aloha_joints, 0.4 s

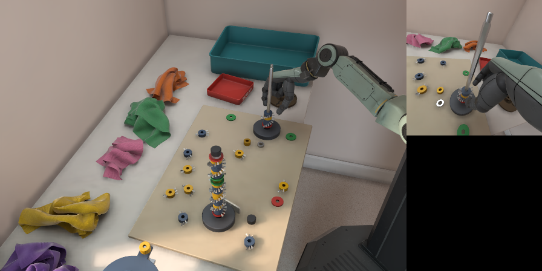R joints 93 -2 102 27 -66 -10, 181 -474 116, 35 4 -93, 17 -98 2, 25, tips 20 25 148, 20 86 150, 8 52 81, -13 49 72. Torso joints 755. Camera 879 333 960, -34 -65 -68, -86 50 -5
[1.624, -0.037, 1.774, 0.472, -1.146, -0.171, 0.22, 0.020, 0.025, 0.148, 0.020, 0.086, 0.150, 0.008, 0.052, 0.081, -0.013, 0.049, 0.072, 0.755]

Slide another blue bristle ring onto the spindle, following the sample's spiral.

[1.802, -0.060, 1.851, 0.685, -1.388, -0.374, 0.28, 0.020, 0.020, 0.149, 0.019, 0.092, 0.150, 0.007, 0.053, 0.089, -0.013, 0.049, 0.079, 0.755]
